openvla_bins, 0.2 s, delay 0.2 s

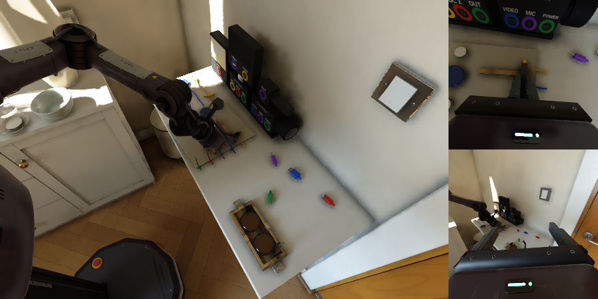R 46 214 243, 31 -72 62, 95 15 -29, 110. L 13 -40 803, 55 14 82, 55 68 -49, 10. Base. Camera 662, -2 -57 -82

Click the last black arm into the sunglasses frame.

128 128 128 128 128 128 255 128 121 113 123 127 125 1 128 128 128
